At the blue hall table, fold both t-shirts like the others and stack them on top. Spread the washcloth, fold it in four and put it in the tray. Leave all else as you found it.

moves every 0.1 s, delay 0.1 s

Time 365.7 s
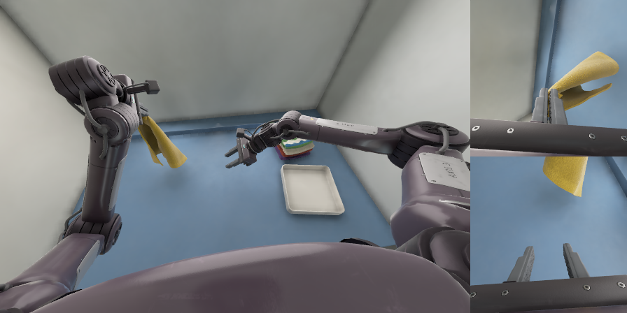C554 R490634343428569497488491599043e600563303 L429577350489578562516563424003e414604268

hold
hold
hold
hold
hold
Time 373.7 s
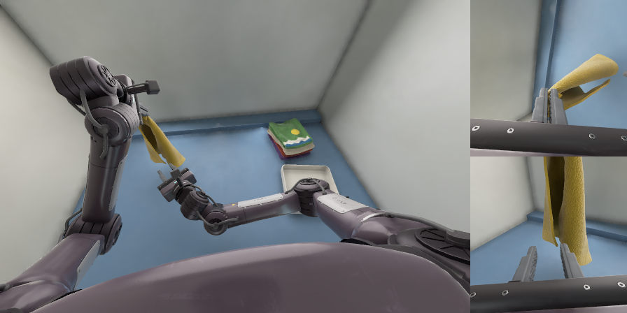C554 R434625329432522570572500569034e557607294 L429578350489578562516563424003e415604268

hold
hold
hold
hold
hold
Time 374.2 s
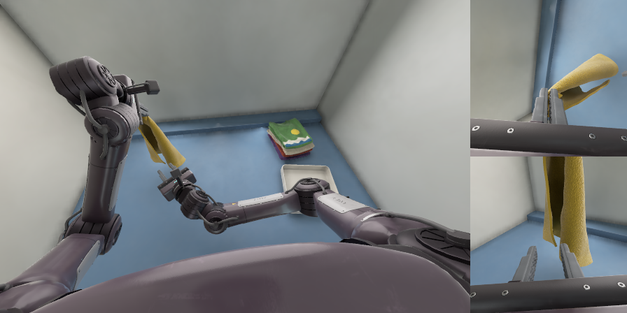C554 R434625329432522570572500570034e557607294 L429578350489578562516563424003e415604268

hold
R502498499
hold
hold
hold
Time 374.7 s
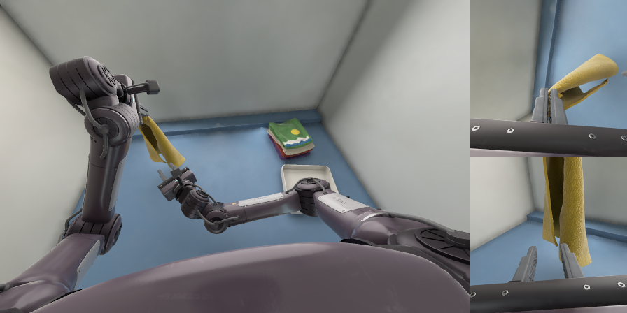C554 R434625329432522570572500570034e557607294 L429578350489578562516563424003e415604268

hold
hold
hold
hold
hold
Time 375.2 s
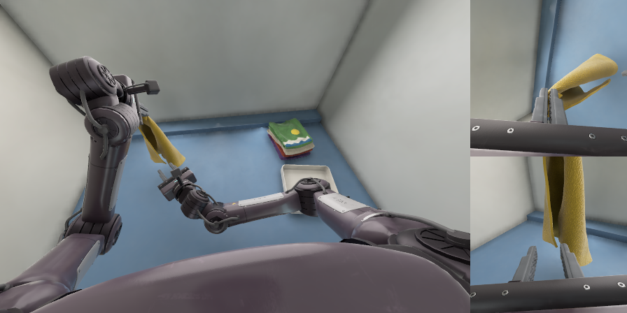C554 R434625329432522570572500570034e557607294 L429578350489578562516563424003e415604268

hold
hold
hold
hold
hold
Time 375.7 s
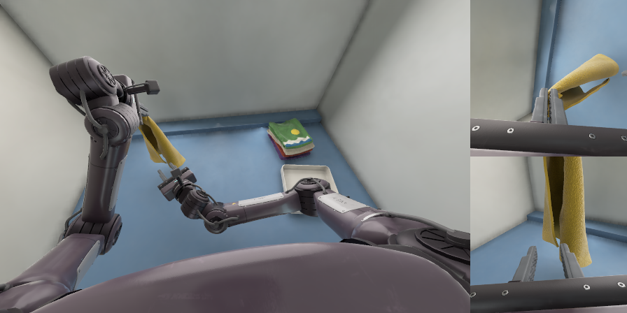C554 R434625329432522570572500570034e557607294 L429578350489578562516563424003e415604268

hold
hold
hold
hold
hold
R498494502
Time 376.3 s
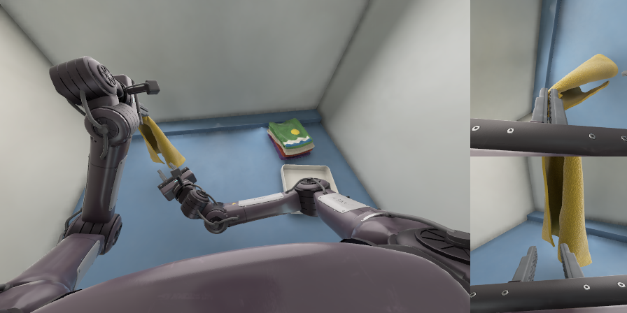C554 R434625329432522570572500570034e557607294 L429578350489578562516563424003e415604268

R495489505
R493489506
R493491507
R493494508501501500500
R493497508
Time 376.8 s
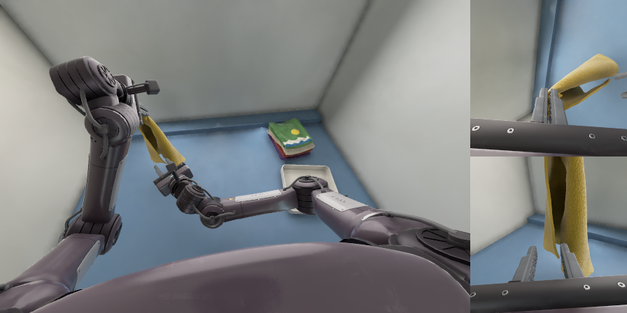C554 R431621332432522570572500570034e555606295 L429578350489578562516563424003e415604268

R492499508
R492501509
R492502509
R493502508
R494503507e494497502
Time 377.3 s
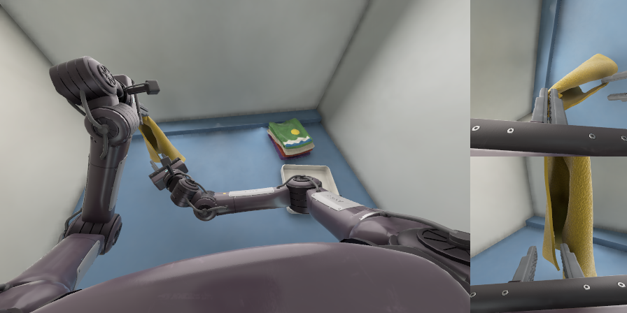C554 R426621337433522571572499569034e550605295 L429578350489578562516563424003e415604268

R495506505e494498502
R497510504
R498511503
R500507501
hold
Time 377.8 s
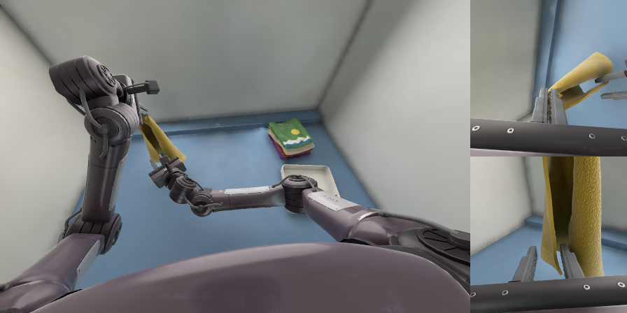C554 R422625340433521571572499569034e547605295 L429577350489578562516563424003e415604268

hold
R501499499
hold
hold
hold
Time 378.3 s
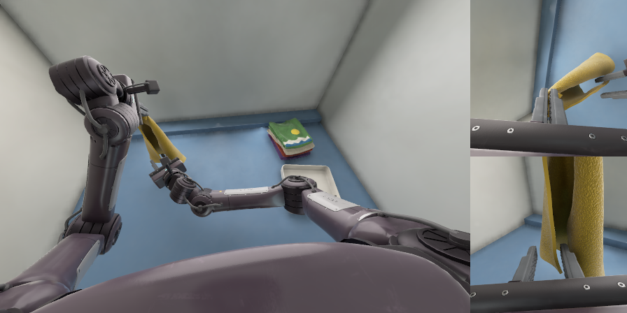C554 R422626341433522571572500569034e547605295 L429577350489578562516563424003e415604268

hold
hold
hold
hold
R501499499500500500495
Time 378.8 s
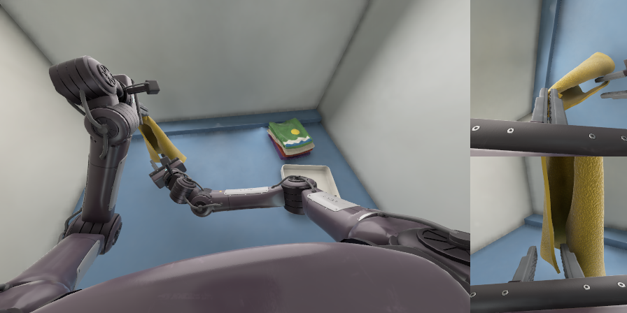C554 R422626341433522571572500569034e547605295 L429577350489578562516563424003e415604268

hold
hold
hold
R501499499500500500495
hold
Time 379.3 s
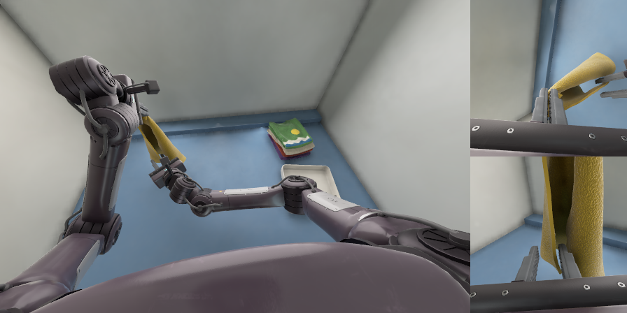C554 R422626341433522571572500569025e547605295 L429577350489578562516563424003e415604268

R501499499500500500495
hold
R502499499500500500495
hold
R501499499500500500496
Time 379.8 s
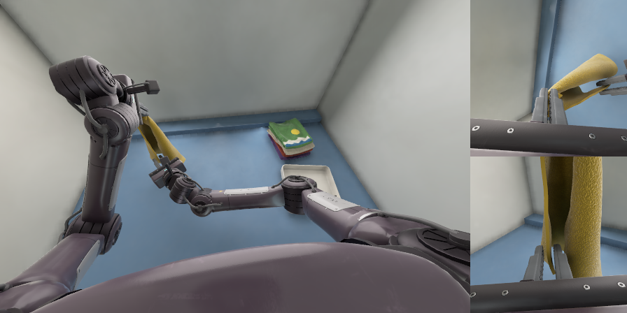C554 R422626341433522571572499569014e547605295 L429577350489578562516563424003e415604268

R501499499
R501499499500500501497
hold
R501499499500500500497
hold
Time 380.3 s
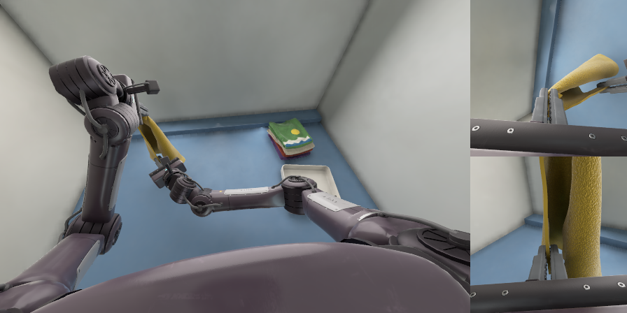C554 R422626341433522571572500569003e547605294 L429577350489578562516563424003e415604268

hold
hold
hold
R501499499500500500505
hold
hold
R502499499
hold
hold
R501499499
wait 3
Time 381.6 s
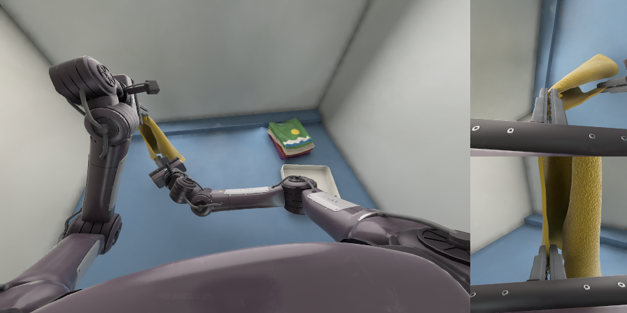C554 R422626341433522571572500569003e547605295 L429577350489578562516563424003e415604268

hold
Re499494506
Re498483517
Re497474525
Re495470525
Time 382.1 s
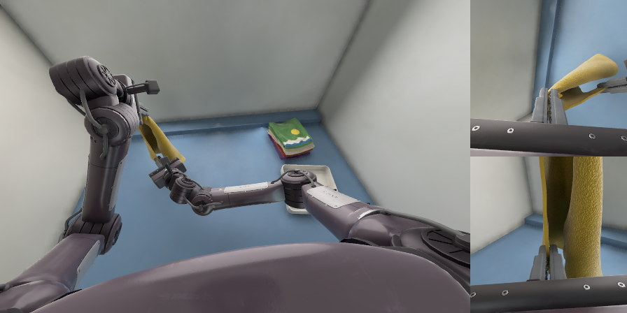C554 R422626341433522571572500569003e546602298 L429578350489578562516563424003e415604268

Re493469522
Re491469520
Re490469518
Re489468515
Re487469512
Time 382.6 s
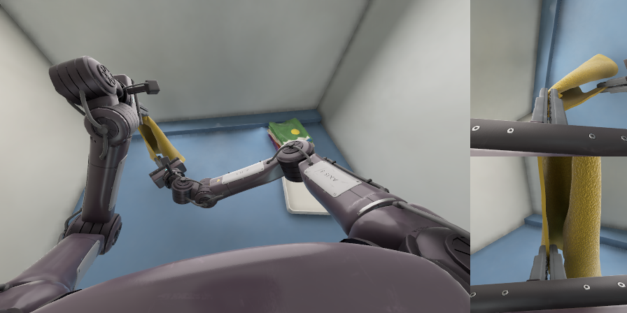C554 R422626341433522571572500569003e542585310 L429577350489578562516563424003e415604268

R501499499e486468510
Re486470507
Re485472505
R506497492499500499500e495478504 L501499499500496497500
R513494482497500498500e508488505 L500500499501492493500e503501500
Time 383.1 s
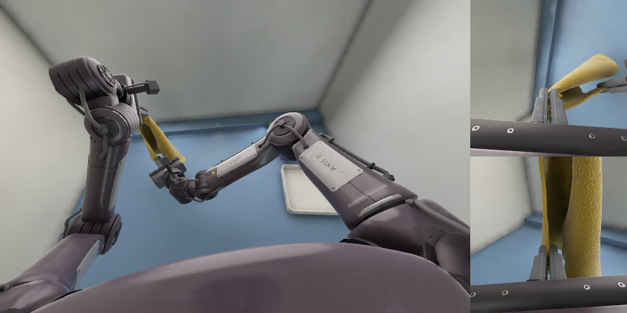C554 R423626340433522571572500569003e534567315 L429577350489578562517563424003e415604268

R518492478496500497500e515494506 L500500499502490492500
R518490478496499496500 L500501498502489492500
R518490480496499496500 L499502498501488491500
R518490483496500497500 L498503498501489491500
R517489486496500497500 L498503498501489491500
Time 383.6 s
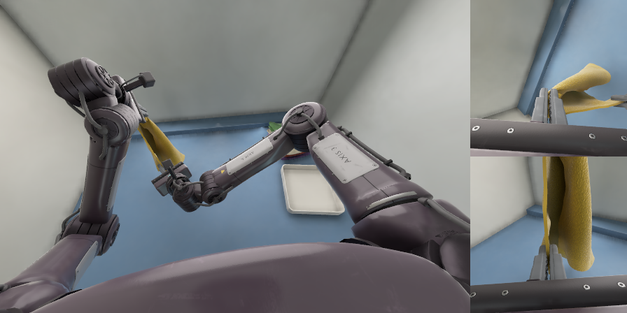C554 R432621329434532568572500570003e542563318 L428579350489578562542560432003e414604268

R517488488496498496500 L498503498502488491500
R519488489496495494500 L498504497501488491500
R520487491495493492500e540515496 L498505496501488491500
R521486492495492491500e541517494 L497506496501488491500
R523485494495491491500e536516491 L497507495501488491500
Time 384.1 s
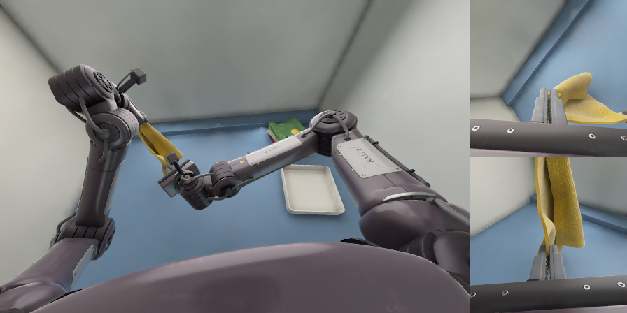C554 R441615324433545560566498575003e559567318 L426582349489578561565552445003e412604265

R523485495494491491500e528512492 L497507494500487490500
R522486497494491491500 L497507494500487490500
R520487500496491490500 L496507495500489491500
R518487502497491489500 L497507496500490493500
R517487505498492487500 L497506496500490494500
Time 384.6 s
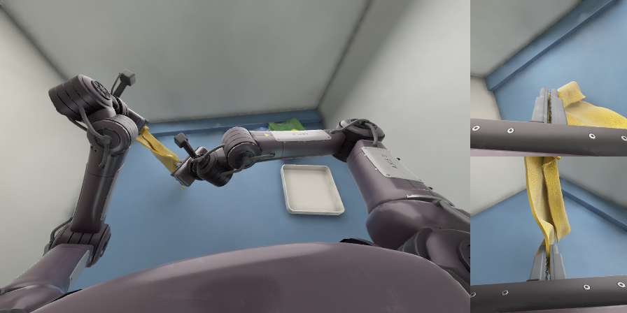C554 R453607323434561544551494586003e573571315 L424586347490580559584539462003e409605262

R516487507500491486500 L496506495500491494500
R514487509501491487500e497471506 L496505495500493494500
R513487512501491487500e496469506 L497505495500493494500e505505497
R512488513501491487500 L498505496500492494500e505505497
R512488514500491487500e493474503 L498505496500492495500e503504497
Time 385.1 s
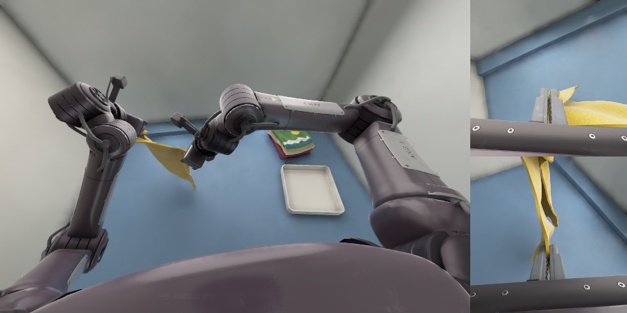C554 R461601329444576534534483593003e573557318 L422590345490581557593528476003e409606259

R511490514500491487500e492469502 L498504496499492495500e503503498
R510492514501491487500e491467501 L499504496499492494500
R509494514503492487500e487468500 L500504497500493495500
R508495514505493487500e486469499 L500504497500495497500e506504499
R507495514507494488500e485470497 L500503497499496497500e509505500
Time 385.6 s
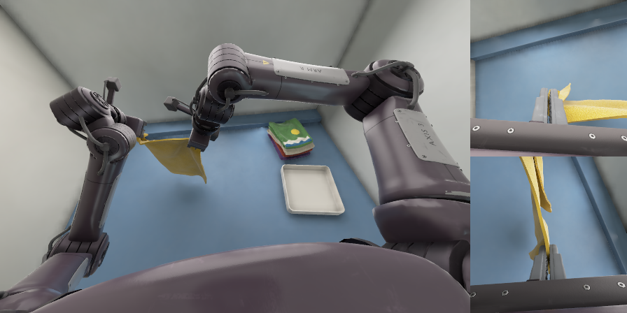C554 R466597337460587528513475596003e568541319 L421593344490583555598519489003e409608257

R507496515509494488500e485471496 L501502497499497497500
R507497517509494488500e483473495 L502502497499497498500e508504501
R505497518509495489500e482478495 L502502497498497498500e510505501
R504497517510495489500e481481495 L501502498498497498500e511505501
R503497517510494488500e479480493 L501502498499497498500e511505501
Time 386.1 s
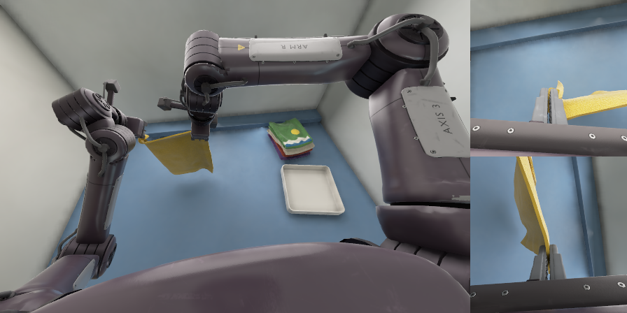C554 R469595347475589539496459591003e560526316 L421594343491585552599514495003e413610257

R502498512507496492500e484485494
hold
R502499500
R503499499500500500500
R502499499
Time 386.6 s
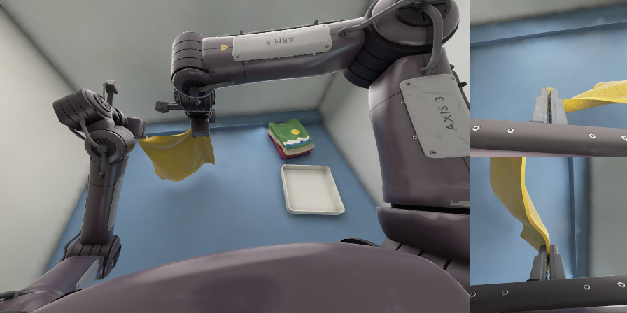C554 R469595351482587545487452587003e554519314 L421595342491585552599512497003e415612256

hold
hold
hold
hold
hold
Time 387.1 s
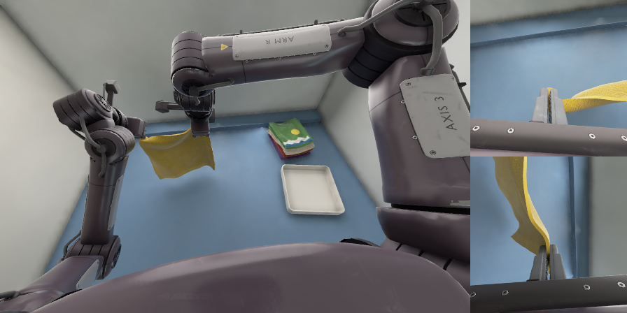C554 R469595351482587545487452587003e554519314 L421595342491585552599513497003e415612256

hold
hold
L502499499
hold
L502499499
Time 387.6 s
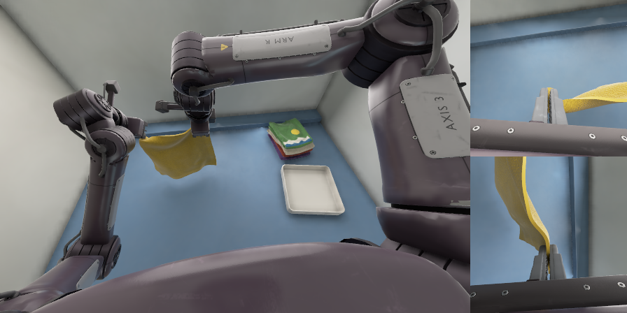C554 R469595351482587545487452587003e554519314 L421595342491585552599513497003e415612256

hold
hold
hold
hold
hold
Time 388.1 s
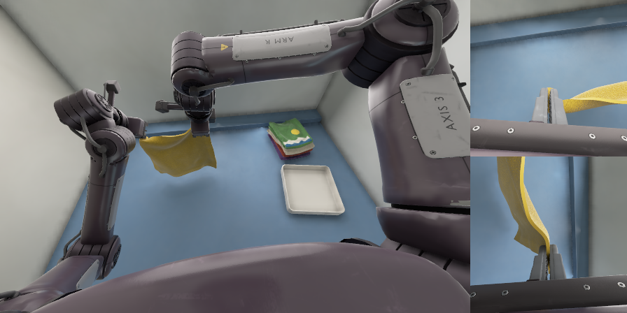C554 R469595351482587545487453587003e554519314 L421595342491585552599513497003e415612256

hold
hold
hold
hold
hold
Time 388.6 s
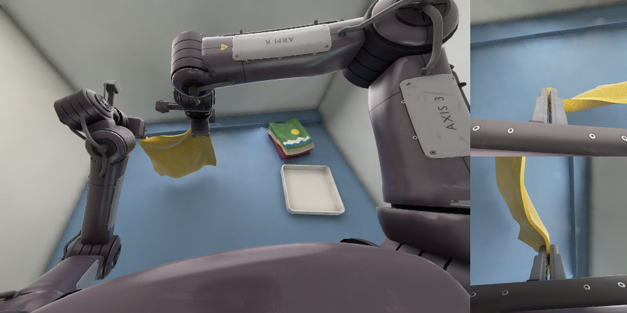C554 R469595351482587545487453587003e554519314 L421595342491585552599513497003e415612256

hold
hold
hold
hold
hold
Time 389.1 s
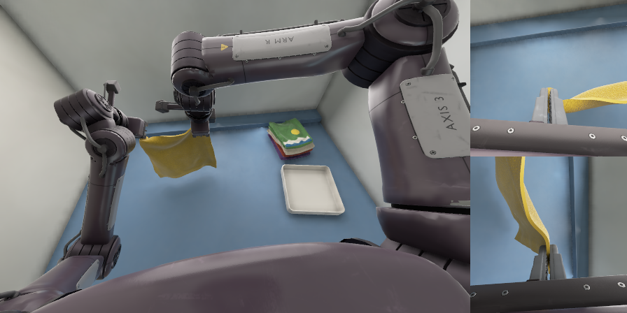C554 R469595351482587545487453587003e554519314 L421595342491585552599513497003e415612256

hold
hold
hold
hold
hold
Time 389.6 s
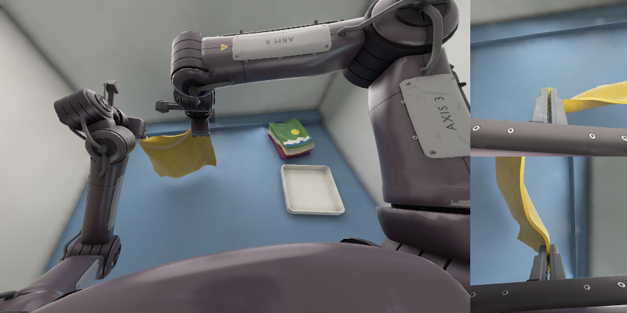C554 R469595351482587545487452587003e554519314 L421595342491585552599513497003e415612256

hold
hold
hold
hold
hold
Le506502502
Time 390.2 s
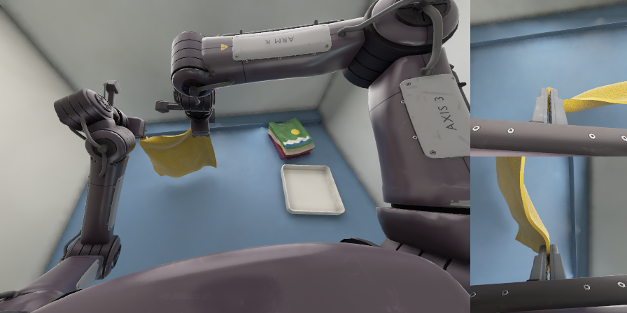C554 R469595351482587545487453587003e554519314 L421595342491585552599513497003e415612256

Le511504502
Le514505502
R502499504 L501498504e515503505
R502500518501500499500 L500499517e514498514
R503501530 L499501529500501501500
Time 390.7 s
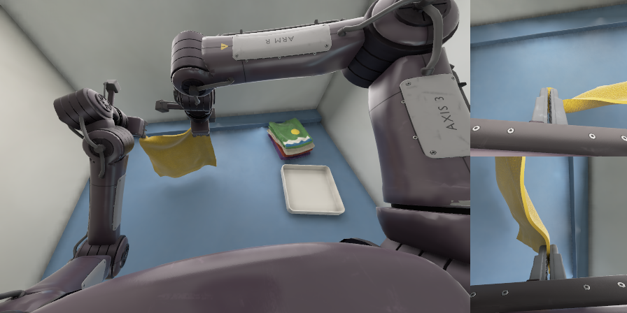C554 R469594352482587545487452587003e554519314 L421595343491585552599512497003e420613257

R504503533500500499500 L499502532
R505503529500500499500 L500502528500501501500
R506503522501500498500 L501502522
R507502517 L502502517500501501500
R508504514501500499500 L503504513
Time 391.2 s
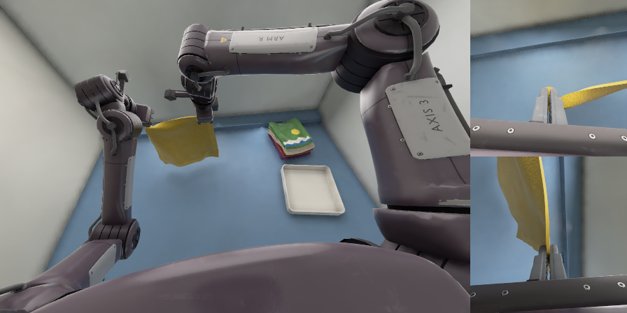C554 R471596367485588545486453587003e551522314 L420596358491586551599514495003e425610266

R510506511501500499500 L504505510500501501500
R511509506502500499500 L505507505
R512511503 L506510501499501500500
R513515498503501500500e508505502 L506516496498501500500
R513519494504501500500 L506519493497500500500
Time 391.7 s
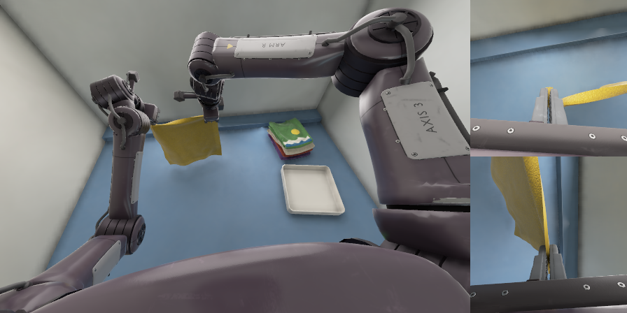C554 R475601373486587547485451586003e553525316 L422600364491586550599514493003e428609268

R511519490504500500500 L505519490497500500500
R510517488503500500500 L504517488497500500500
R509515486 L504515485497500500500
R509514483502501500500 L504514482
R509513481503501500500 L503513479498500500500
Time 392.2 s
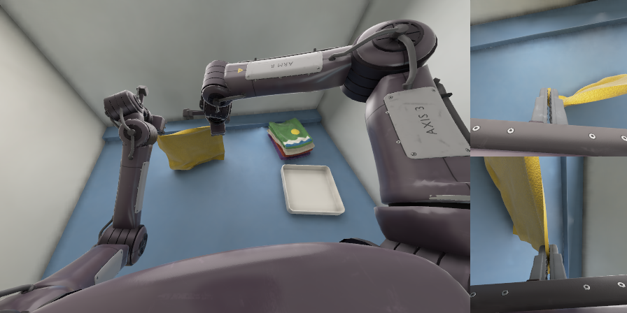C554 R480611368485584552486447583003e559528317 L426610359492589546599513492003e429613262

R509513480 L504513478498500500500
R509514481502500499500 L504514479498500501500
R509514482e501503501 L503514481497500501500
R508515482501501500500e500503501 L502514482
R506515482501501500500 L502515482498499500500
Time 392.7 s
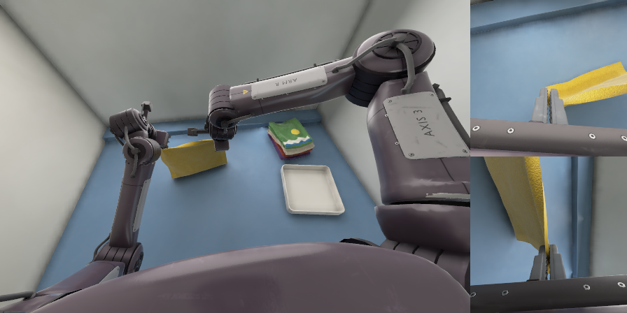C554 R483618358485582555486444581003e561530318 L428618349493590543599512491003e428618253

R506516482 L501516481
R506515483 L501516481498500501500
R505515483501501500500 L501515481
R505516482 L501515481498500501500
R505516482502500499500 L501516481498500500500
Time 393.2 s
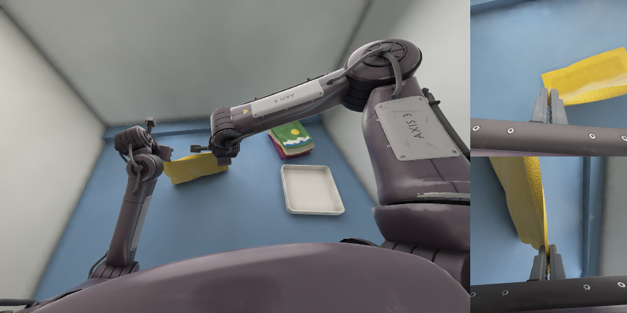C554 R485627349484582555487443581003e560534318 L430627340493591540599511491003e427621242

R505516482 L501516482498500500500
R505516483 L501515482
R506515483502501500500e493507501 L501515482499500501500
R506516483 L501516482498500501500
R505515483502500500500 L501515482
